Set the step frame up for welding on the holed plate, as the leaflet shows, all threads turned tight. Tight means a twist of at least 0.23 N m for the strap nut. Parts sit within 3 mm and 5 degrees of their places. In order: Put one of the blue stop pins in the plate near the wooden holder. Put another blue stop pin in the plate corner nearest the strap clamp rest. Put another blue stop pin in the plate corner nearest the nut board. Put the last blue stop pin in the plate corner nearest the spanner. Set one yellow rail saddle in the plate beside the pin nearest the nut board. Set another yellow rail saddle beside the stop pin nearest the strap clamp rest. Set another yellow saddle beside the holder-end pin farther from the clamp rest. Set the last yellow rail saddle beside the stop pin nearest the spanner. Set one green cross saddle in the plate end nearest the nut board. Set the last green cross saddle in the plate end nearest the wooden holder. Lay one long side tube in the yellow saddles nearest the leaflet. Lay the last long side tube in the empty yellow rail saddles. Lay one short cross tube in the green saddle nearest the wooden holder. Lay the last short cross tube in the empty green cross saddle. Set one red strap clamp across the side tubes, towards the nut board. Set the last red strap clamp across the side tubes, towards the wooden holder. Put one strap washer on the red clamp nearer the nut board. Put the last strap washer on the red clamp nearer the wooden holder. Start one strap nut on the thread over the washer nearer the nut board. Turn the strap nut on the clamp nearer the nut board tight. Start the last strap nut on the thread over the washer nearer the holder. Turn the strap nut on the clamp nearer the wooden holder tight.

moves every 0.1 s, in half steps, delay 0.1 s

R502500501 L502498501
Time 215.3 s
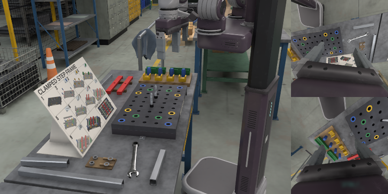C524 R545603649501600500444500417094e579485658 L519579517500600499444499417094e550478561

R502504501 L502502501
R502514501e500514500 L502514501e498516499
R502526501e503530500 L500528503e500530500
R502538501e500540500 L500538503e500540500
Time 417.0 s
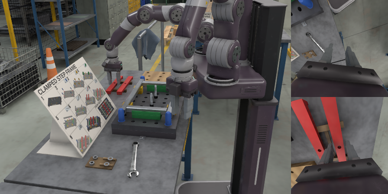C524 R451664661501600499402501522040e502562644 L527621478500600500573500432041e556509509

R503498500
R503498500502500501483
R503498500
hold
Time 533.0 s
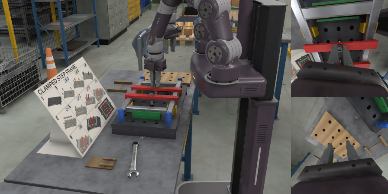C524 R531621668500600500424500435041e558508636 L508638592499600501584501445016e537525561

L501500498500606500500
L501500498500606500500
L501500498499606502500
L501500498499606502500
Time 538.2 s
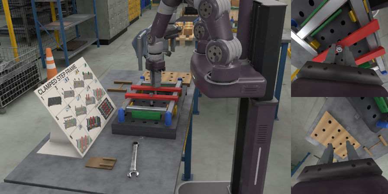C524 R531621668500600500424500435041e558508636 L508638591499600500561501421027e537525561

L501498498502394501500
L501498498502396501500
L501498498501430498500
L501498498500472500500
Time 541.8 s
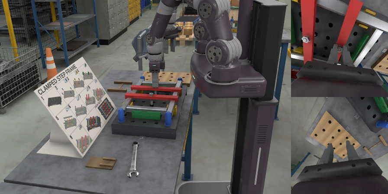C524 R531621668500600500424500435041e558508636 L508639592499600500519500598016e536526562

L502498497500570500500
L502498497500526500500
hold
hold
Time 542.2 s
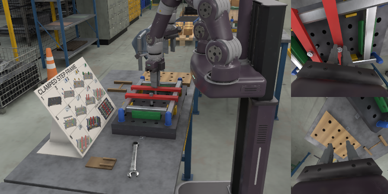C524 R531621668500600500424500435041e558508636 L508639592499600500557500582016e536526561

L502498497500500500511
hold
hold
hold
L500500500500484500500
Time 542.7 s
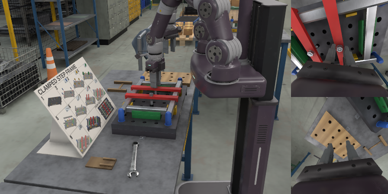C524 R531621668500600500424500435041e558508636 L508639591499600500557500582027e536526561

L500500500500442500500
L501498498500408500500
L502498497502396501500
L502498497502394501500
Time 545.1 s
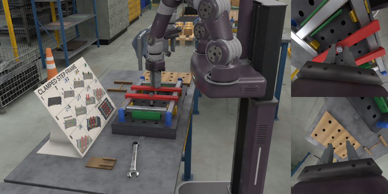C524 R531621668500600500424500435041e558508636 L508639592499600500562501422027e537526561

L501500498501394498500
L501500498502410501500
L501498498500452503500
L501498498500486500500
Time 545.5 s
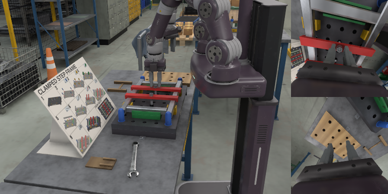C524 R531621668500600500424500435041e558508636 L508639592499600500598501479027e536526561

hold
L500498497500502500486
hold
hold
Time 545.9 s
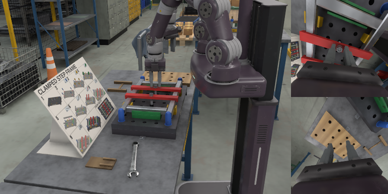C524 R531621668500600500424500435041e558508636 L508639592499600500600501492027e536526561

hold
hold
L501500498
L501500498500516500492
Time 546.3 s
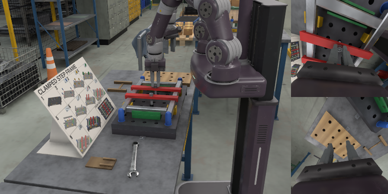C524 R531621668500600500424500435041e558508636 L508639592499600500600501491016e537526561

L501500498500558500492
L501500498500592500492
L501500498500604500500
L501500498500606500500
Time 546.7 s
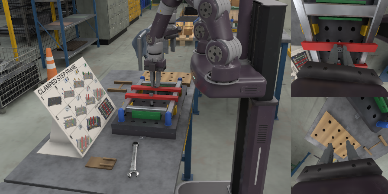C524 R531621668500600500424500435041e558508636 L508639592499600500589501454016e537526561

L501500498500606500500
L501500498500606500500
L501500498500606500500
L501500498499606502500
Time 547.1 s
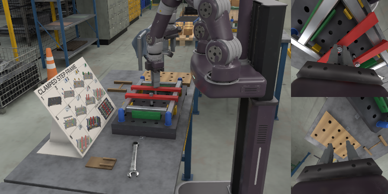C524 R531621668500600500424500435041e558508636 L508639592499600501529501404016e536526561

L501500498499606502500
L501500498500606500500
L501500498500606500500
L501500498499606502500
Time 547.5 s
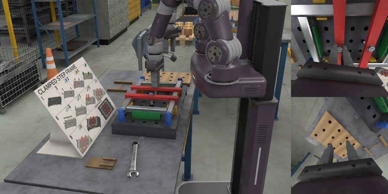C524 R531621668500600500424500435041e558508636 L508639592499600501451500413016e536526561

L501500498499606502500
L501500498499606502500
L501500498499606502500
L501500498499606502500
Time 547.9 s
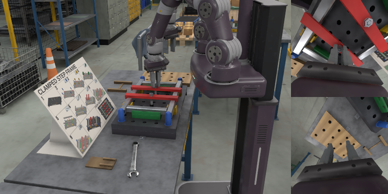C524 R531621668500600500424500435041e558508636 L508639592499600501403499475016e536526561

L501500498499606502500
L501500498499606502500
L501500498499604502500
L501500498499606502500
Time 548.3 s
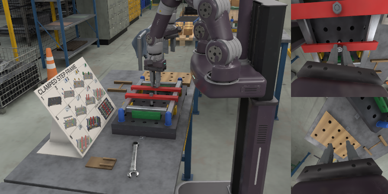C524 R531621668500600500424500435041e558508636 L508639592499600500410499544016e536526561

L501500498500606500500
L501500498500606500500
L501500498500604500500
L501500498500606500500
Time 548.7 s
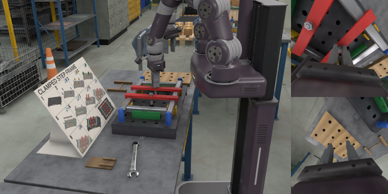C524 R531621668500600500424500435041e558508636 L508639592499600500480500598016e536526562

L501500498500606500500
L501500498500590500500
L501500498500546500500
L501500498500514500500
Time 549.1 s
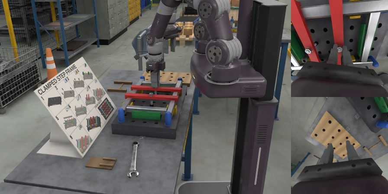C524 R531621668500600500424500435041e558508636 L508639592499600500552500585016e536526562

hold
hold
L501500498500498500511
hold
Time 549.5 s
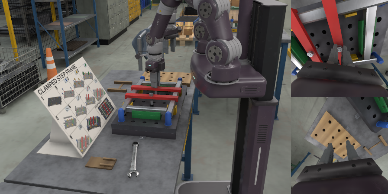C524 R531621668500600500424500435041e558508636 L508639592499600500558500582016e536526562

hold
hold
L502498497500484500500
L502498497502442501500
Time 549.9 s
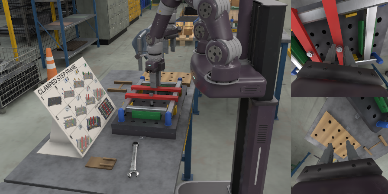C524 R531621668500600500424500435041e558508636 L508639592499600500556500583027e536526562

L501498498502408501500
L501498498500396500500
L500498500500394500500
L501500498500396500500
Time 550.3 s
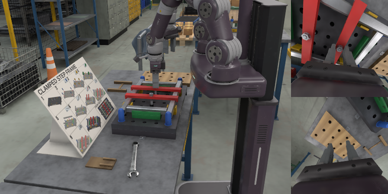C524 R531621668500600500424500435041e558508636 L508639591499600501501499600027e536526561

L501500498500394500500
L501498498500392500500
L501498498500394500500
L501498498500396500500
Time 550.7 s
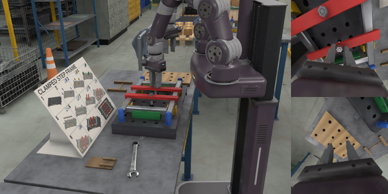C524 R531621668500600500424500435041e558508636 L508639592499600500422499563027e536526562

L502500497500394500500
L502500497502394501500
L501498498502396501500
L501498498500394500500
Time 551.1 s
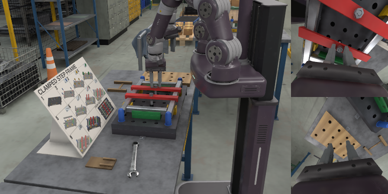C524 R531621668500600500424500435041e558508636 L508639591499600500401499488027e536526562

L500498497501394498500
L501498498503394500500
L501498498500394500500
L501500498500394500500
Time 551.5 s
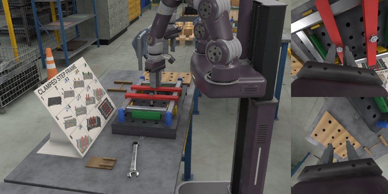C524 R531621668500600500424500435041e558508636 L508639592499600501440500420027e536526561

L501500498500394500500
L501498498500394500500
L501498498502394501500
L502498497502394501500
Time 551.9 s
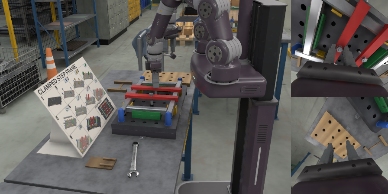C524 R531621668500600500424500435041e558508636 L508639592499600500516500401027e536526562

L502498497502394501500
L501498498500394500500
L501500498501394498500
L501500498502394501500
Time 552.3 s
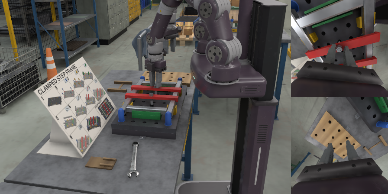C524 R531621668500600500424500435041e558508636 L508639592499600500582501443027e537526562

L500498497502410501500
L501498498500452500500
L501498498500486500500
hold
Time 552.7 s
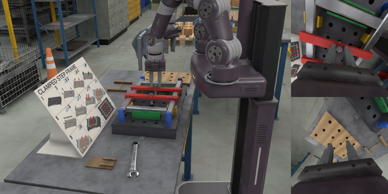C524 R531621668500600500424500435041e558508636 L508639592499600500600501492027e536526562

L501498498500500500486
hold
hold
hold
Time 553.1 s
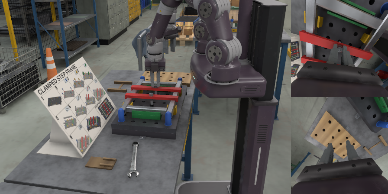C524 R531621668500600500424500435041e558508636 L508639592499600500600501492016e536526562

L502500497500518500492
L502500497500558500492
L502500497500592500492
L501500498500604500500
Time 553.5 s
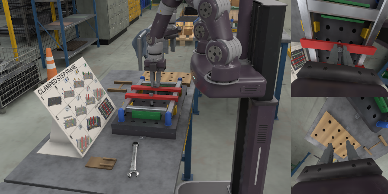C524 R531621668500600500424500435041e558508636 L508639592499600500593501463016e537526562

L501500498500604500500
L501500498500606500500
L501500498500606500500
L501500498500606500500
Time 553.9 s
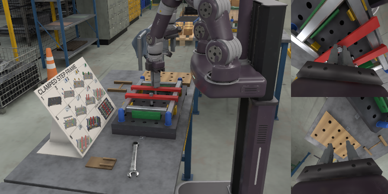C524 R531621668500600500424500435041e558508636 L508639592499600501538501408016e536526561

L501500498500606500500
L501500498499606502500
L501500498499606502500
L501500498500606500500
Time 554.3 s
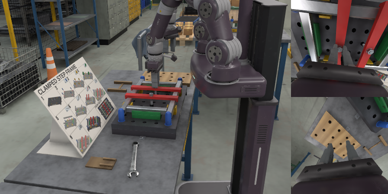C524 R531621668500600500424500435041e558508636 L508639591499600501460500408016e536526561

L501500498500606500500
L501500498499606502500
L501500498499606502500
L501500498499606502500
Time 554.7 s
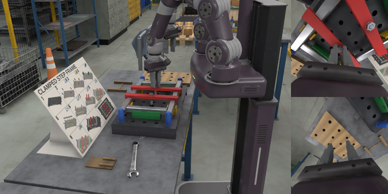C524 R531621668500600500424500435041e558508636 L508639591499600501406500466016e536526561

L501500498499606502500
L501500498499606502500
L501500498499604502500
L501500498499606502500
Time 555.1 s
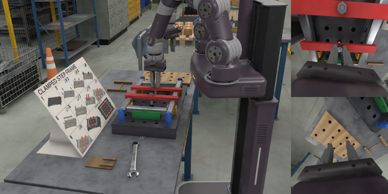C524 R531621668500600500424500435041e558508636 L508639591499600501410499544016e536526561

L503500500499606502500
L503500500499606502500
L503500500500606500500
L503500500500606500500
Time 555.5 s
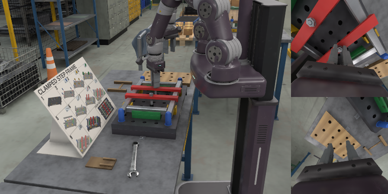C524 R531621668500600500424500435041e558508636 L508639591499600500459499591016e536526562

L501498498500464500500
hold
L501498498
hold
